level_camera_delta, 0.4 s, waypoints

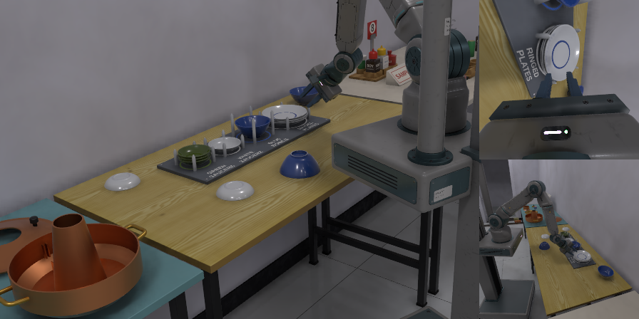R 176 579 1867, -51 68 54, -51 -74 45, 29. Base. Camera 679, -3 38 92, 100 8 0

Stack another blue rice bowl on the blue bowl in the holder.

R527493635479542475505
